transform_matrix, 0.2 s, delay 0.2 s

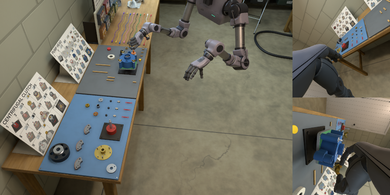R 630 -246 139, 81 -37 -45, 44 90 6, 13, tips 15 26 109, 22 64 110, 5 44 65, -12 42 58, -28 40 53. L 523 387 225, 26 20 -94, -95 24 -21, 96, tips 15 12 123, 26 -105 124, 5 -106 125, -16 -106 122, -40 -102 103. Base. Camera 1410 1224 1213, -38 -60 -70, -84 54 0
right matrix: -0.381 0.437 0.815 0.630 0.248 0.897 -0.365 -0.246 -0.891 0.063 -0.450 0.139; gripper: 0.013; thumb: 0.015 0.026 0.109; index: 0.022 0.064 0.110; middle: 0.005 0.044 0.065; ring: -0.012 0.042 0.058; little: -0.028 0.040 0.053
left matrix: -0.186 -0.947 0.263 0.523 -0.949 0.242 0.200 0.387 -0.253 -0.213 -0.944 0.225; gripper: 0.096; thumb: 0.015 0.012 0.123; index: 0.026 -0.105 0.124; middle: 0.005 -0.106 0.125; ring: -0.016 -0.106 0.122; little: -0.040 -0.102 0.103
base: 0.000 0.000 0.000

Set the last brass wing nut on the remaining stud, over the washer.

right matrix: -0.130 -0.004 0.992 0.627 0.138 0.990 0.022 -0.181 -0.982 0.139 -0.128 0.151; gripper: 0.000; thumb: 0.016 0.030 0.107; index: 0.022 0.060 0.108; middle: 0.005 0.044 0.066; ring: -0.012 0.042 0.059; little: -0.027 0.039 0.053
left matrix: -0.186 -0.946 0.264 0.523 -0.949 0.242 0.200 0.386 -0.254 -0.213 -0.943 0.225
